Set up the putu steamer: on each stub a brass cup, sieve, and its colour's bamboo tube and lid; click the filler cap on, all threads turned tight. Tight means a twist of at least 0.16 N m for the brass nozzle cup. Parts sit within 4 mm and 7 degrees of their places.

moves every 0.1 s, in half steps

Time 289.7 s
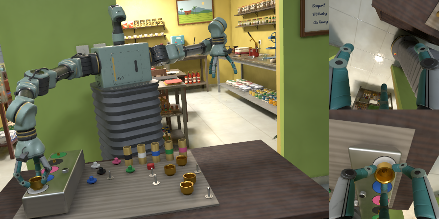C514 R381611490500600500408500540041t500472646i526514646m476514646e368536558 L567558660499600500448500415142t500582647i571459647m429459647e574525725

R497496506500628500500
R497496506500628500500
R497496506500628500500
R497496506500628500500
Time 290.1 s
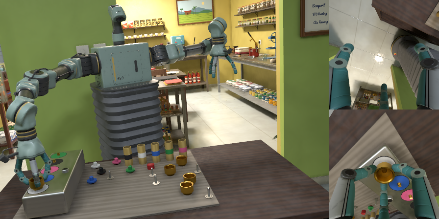C514 R381611490500600500463500593041t500472646i526513646m475514646e367537558 L567558660499600500448500415142t500582647i571459647m429459647e574525725

R499496507500628500500
R499496507500628500500
R499496507500628500500e513496495
R499496507500628500500
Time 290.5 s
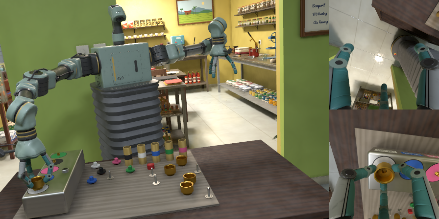C514 R381611490500600500530500596041t500472646i526513646m475513646e367537559 L567558660499600500448500415142t500582647i571459647m429459647e574525725

R499496507501628499500i481492492m519492492
R499498507501628499500
R499496507501630499500
R500496506501630501500
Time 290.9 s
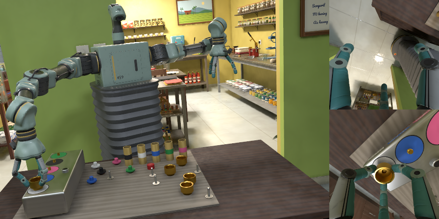C514 R381611490500600500592500538041t500472646i525514646m475513646e367536559 L567558660499600500448500415142t500582647i571459647m429459647e574524726

R500496506501628501500
R502496507501628499500t500514494i481490492m521492491
R502496507501628499500
R502496507501628499500
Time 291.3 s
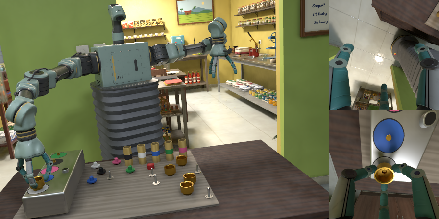C514 R381611490500600500592500462041t500473645i525514646m475514646e368537559 L567558660499600500448500415142t500582647i571459647m429459647e574524726

R502496507500628500500
R502496507500628500500
R503496506500628500500
R502496504500620500500
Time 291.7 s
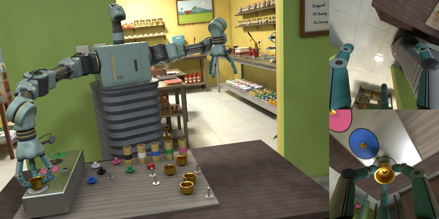C514 R381611490500600500538500408041t500473645i526514646m475515646e367537559 L567558660499600500448500415142t500582647i571459647m429459647e574524725

R502496504500584500500
R502496504500544500500
hold
hold
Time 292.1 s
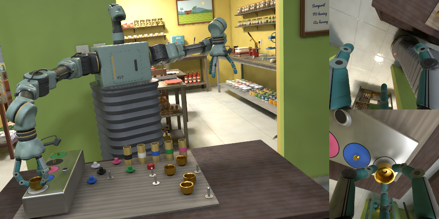C514 R381611491500600500502500400041t500473645i526514646m475515646e367538559 L567558660499600500448500415142t500582647i571459647m429459647e574524725

hold
R502496504500496500500t500510496i485493494m515493494
R502496504500486500500t500503499i495497498m505497498
R502496504500450500500t500499500i501500500m499500500
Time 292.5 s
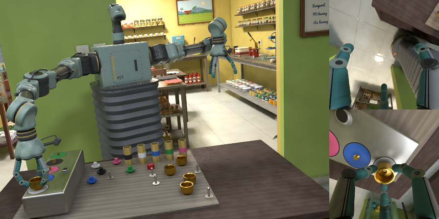C514 R381611491500600500504500400042t500472645i526515646m474515646e367538559 L567558660499600500448500415142t500582647i571459647m429459647e574524725

R499496504499412499500t500498500i502501500m499501500
R499496504499384499500t500497500i503501500m499502500
R499498504500376500500t500498500
R499498504500372500500
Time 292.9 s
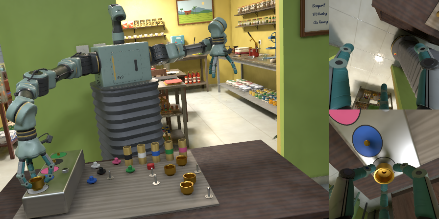C514 R381611491500600500568500427048t500469646i528516646m472516646e367537559 L567558660499600500448500415142t500582647i571459647m429459647e574524725

R499498504500372500500
R497496503500372500500
R499498504500372500500
R499498504500372500500
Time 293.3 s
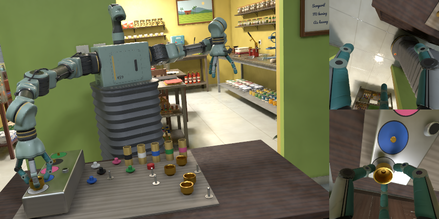C514 R381611491500600500600500496048t500469646i529516646m472517646e368537558 L567558660499600500448500415142t500582647i571459647m429459647e574524725

R499498504500372500500t500499500m499500500
R500496503500372500500
R500496503500372500500
R499496504500372500500t500499500i501501500
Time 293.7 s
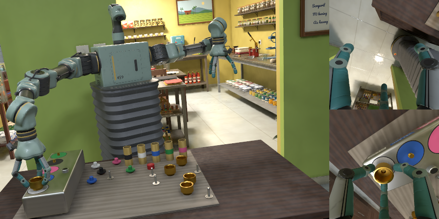C514 R381611491500600501574500568049t500468646i529516646m471517646e368537558 L567558660499600500448500415142t500582647i571459647m429459647e574524725

R499498504499372499500
R499498504499372499500t500499501
R499498504499374499500
R500496503500374500500
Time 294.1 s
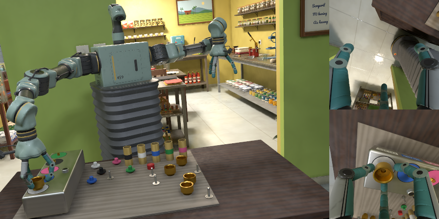C514 R381611491500600500505500600051t500467647i530517646m471517646e368536558 L567558660499600500448500415142t500582647i571459647m429459647e574524725

R500496503500372500500
R500496503500372500500
R499498504499372499500t500499500
R499498504499372499500
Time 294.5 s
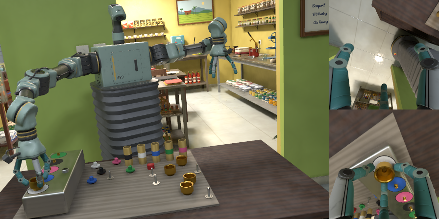C514 R381611491500600500433500574051t500466647i530517646m471517646e368536558 L567558660499600500448500415142t500582647i571459647m429459647e574524725

R497498503499372499500
R497496503500372500500
R499496504500372500500
R499496504500372500500
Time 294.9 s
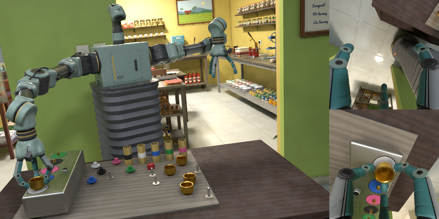C514 R381611491500600500400500505052t500466647i530517646m471517646e368536558 L567558660499600500448500415142t500582647i571459647m429459647e574524725

R499498504499372499500
R499498504499372499500
R499498504500372500500
R499496504500372500500
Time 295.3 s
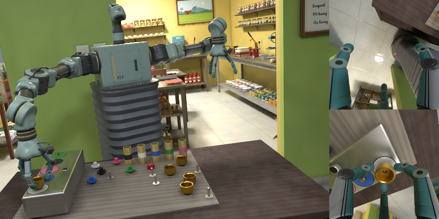C514 R381611491500600500425500433052t500466647i530517646m471517646e368535558 L567558660499600500448500415142t500582647i571459647m429459647e574524725

R500496503500380500500
R500498503500416500500
R500498503
hold
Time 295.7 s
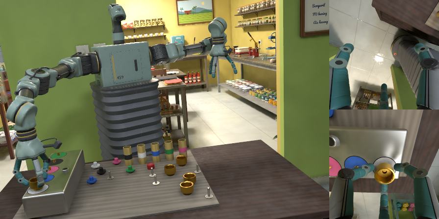C514 R381611490500600500463500407052t500466647i530517646m471517646e368535558 L567558660499600500448500415142t500582647i571459647m429459647e574524725

hold
hold
R499496504499502499500t500504500i497498500m503498500
R499496504499512499500t500505500i496498500m504498500
R499496504500550500500t500505500
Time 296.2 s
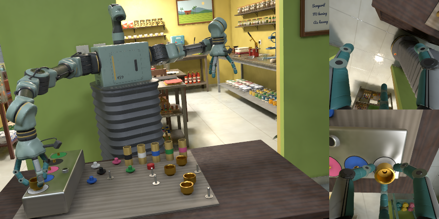C514 R381611491500600500462500408047t500469647i528516646m473516646e368535558 L567558660499600500448500415142t500582647i571459647m429459647e574524725

R499498504500588500500t500504500i496498500m499500500
R499498504500616500500t500503499i496498499m504497499
R499498504500624500500t500508497i488493496m512493496
R499498504500628500500t500514494i481490491m519489491
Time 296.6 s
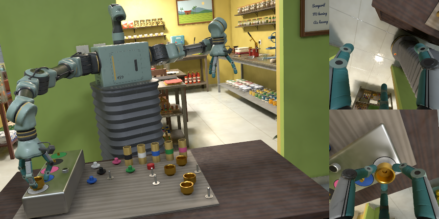C514 R381611491500600500416500446042t500472646i527514646m475515646e368535558 L567558660499600500448500415142t500582647i571459647m429459647e574524725

R499498504500628500500t500515494i479490490m519489491
R499496504500628500500
R499496504500628500500i480491491
R497496506500628500500
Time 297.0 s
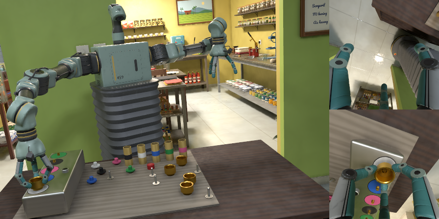C514 R381611490500600500402500521040t500473646i526513646m476514646e368536558 L567558660499600500448500415142t500582647i571459647m429459647e574524726

R497496506500628500500
R497496506500628500500
R497496506500628500500
R497496506500628500500
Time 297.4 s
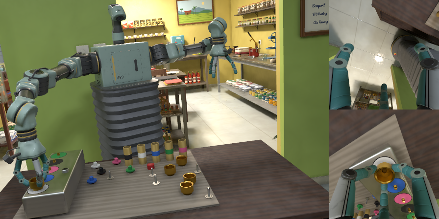C514 R381611490500600499445500584040t500473646i526513646m476514646e367536559 L567558660499600500448500415142t500582647i571459647m429459647e574524726

R499496507500628500500
R499496507503630500500
R499496507501630499500
R499496507501628499500
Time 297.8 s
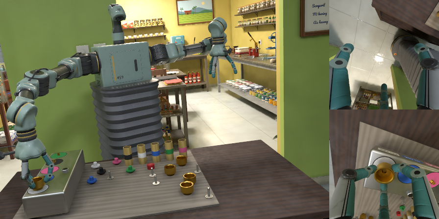C514 R381611490500600500521500598040t500473646i526513646m475513646e368537558 L567558660499600500448500415142t500582647i571459647m429459647e574524726

R499496507500628500500
R499496507501628501500
R500496508501628501500
R500496508501628499500
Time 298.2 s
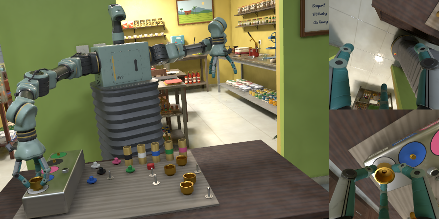C514 R381611490499600500583501555040t500473646i525513646m475513646e368537558 L567558660499600500448500415142t500582647i571459647m429459647e574524726

R500496508501628499500
R500496508501628499500
R502496507500628500500
R502496507500628500500
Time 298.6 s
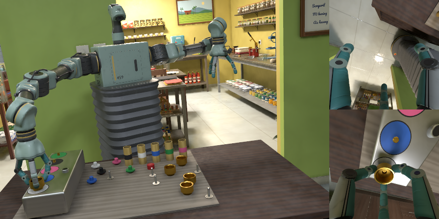C514 R381612490500600500598500481040t500473646i525514646m475513646e367538559 L567558660499600500448500415142t500582647i571459647m429459647e574524726

R502496507500630500500
R500496506501630499500
R502496504501628499500
R502496504500628500500
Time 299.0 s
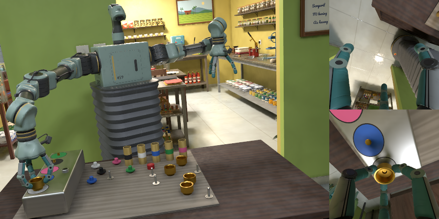C514 R381612490500600500555500417040t500473646i525514646m475514646e368539559 L567558660499600500448500415142t500582647i571459647m429459647e574524725

R502496504500620500500
R500496506499584499500
R499496504499544499500
hold
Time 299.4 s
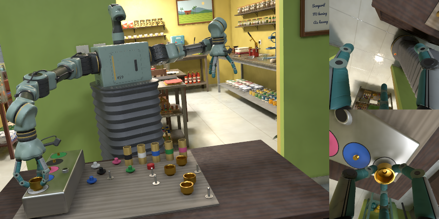C514 R381612491500600500503500400040t500473646i525514646m475514646e367539559 L567558660499600500448500415142t500582647i571459647m429459647e574524725

Ri482489492m520490492
hold
Rt500510496i486492494m515492494
R500496503500496500500t500503499i495497498m505497498
R500496503500486500500t500499500i500501500m499500500
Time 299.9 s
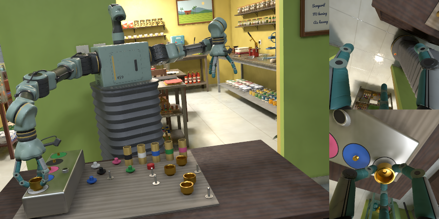C514 R381612491500600500502500400041t500473646i526514646m475514646e367539559 L567558660499600500448500415142t500582647i571459647m429459647e574524725

R502496504500450500500t500498500i501501500m498501500
R499496504500412500500t500497500i503501500m498502500
R499496504500386500500
R499498504500376500500i502501500
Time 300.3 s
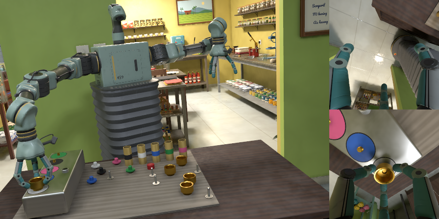C514 R381611491500600500535500406046t500470646i527515646m472515646e367539559 L567558660499600500448500415142t500582647i571459647m429459647e574524725

R499498504500372500500i500501500
R499498504500372500500t500498500
R499496504500372500500i501500500
R500496503500372500500i501500500m500501500
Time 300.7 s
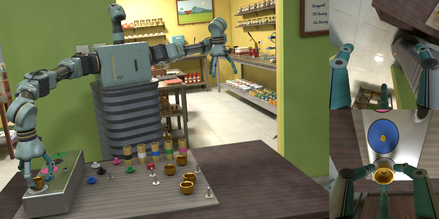C514 R381611491500600500594500467049t500468646i528516646m471516646e368538559 L567558660499600500448500415142t500582647i571459647m429459647e574524725

R500496503500372500500t500499500
R500498503499374499500
R499498504499374499500m499500500
R499498504500372500500
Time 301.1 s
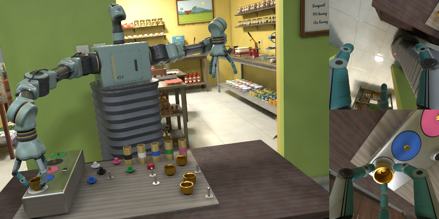C514 R381612491500600500590500543050t500467646i529516646m471517646e367538559 L567558660499600500448500415142t500582647i571459647m429459647e574524725

R499496504500372500500t500499501
R500496503500372500500
R499498504500374500500
R499498504500372500500
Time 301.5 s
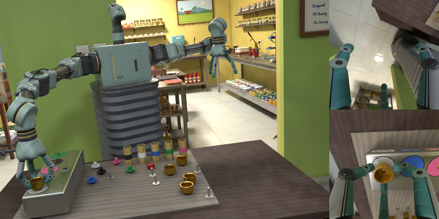C514 R381611491500600500543500590051t500466647i529516646m471516646e368537558 L567558660499600500448500415142t500582647i571459647m429459647e574524725

R499498504500372500500
R499496504499372499500
R499496504499374499500
R497496503499374499500
